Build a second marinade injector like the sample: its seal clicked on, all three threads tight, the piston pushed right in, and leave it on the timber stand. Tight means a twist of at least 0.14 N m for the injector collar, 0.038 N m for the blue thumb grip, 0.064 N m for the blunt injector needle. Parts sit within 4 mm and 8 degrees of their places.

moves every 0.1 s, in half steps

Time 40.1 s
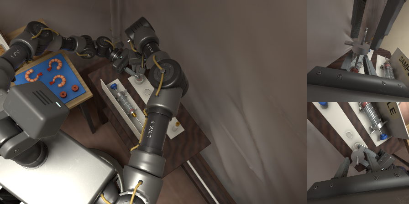C569 R514778394500600500405500470051e531688339 L517790393584510446446500416032e413739400

R500498500500390500500
R500498500500388500500
R500500500500388500500e500490500
R500500500500388500500e504502500
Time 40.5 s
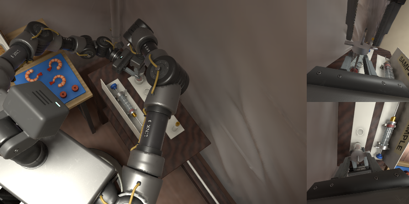C569 R514778394500600500457500410051e530683339 L517790393584510446446500416032e413739400

R500500500502388501500
R501500498500388500500e503496499
R501500498500388500500e500502500
R500500500500388500500e497504501
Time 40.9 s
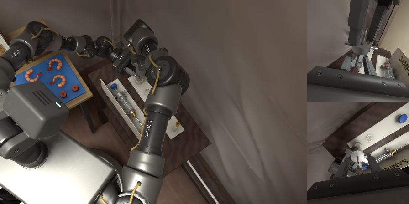C569 R515778394500600500536500407051e530683339 L517790393584510446446500416032e413739400

R501498503500388500500e502502501
R500500500502388501500e505500499
R500500500502388501500e505500499
R500500500500388500500e497498501
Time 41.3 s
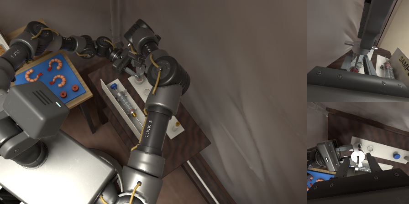C569 R515778394499600500593501463051e530683339 L517790393584510446446500416032e413739400

R500500500500390500500e497498501
R500500500501388498500e500500500
R500498500501390498500e500500500
R500500500500388500500e500498500
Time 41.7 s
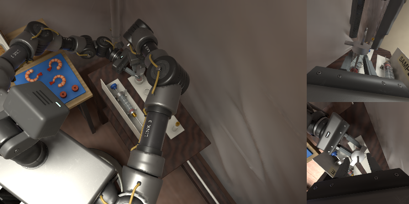C569 R515778394500600500591500542051e530683339 L517790393584510446446500416032e413739400

R500500500499388502500e504500500
R500500500500388500500e500498500
R500500500500388500500e500498500
R498500499500388500500e500500500
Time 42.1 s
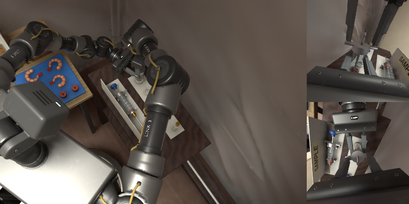C569 R514778394500600500531500595051e530683339 L517790393584510446446500416032e413739400

R500498500500388500500
R501500498500392500500
R499508497500410500500
R500516500500432500500
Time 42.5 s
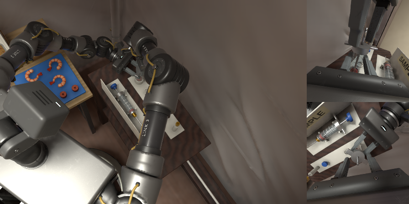C569 R514779394500600500461500592051e528680339 L517790393584510446446500416032e413739400

R500520500500462500500
R500520500500488500460
R500514500500500500460
R500504500500500500460
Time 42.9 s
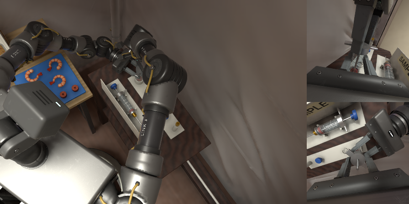C569 R514782394500600500451500587041e527682339 L517790393584510446446500416032e413739400

R500500500500500500490
R500500500500500500490
R500500500500500500490
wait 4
R500500500500526500500
R500500500500554500500
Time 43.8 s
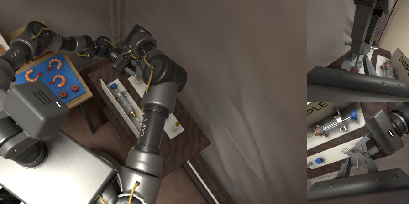C569 R514782394500600500457500590041e527682339 L517790393583510446446500416032e413739400

R500500500500580500500e514532499
R500500500500600500500
R502500501500610500500
R502500501502610501500
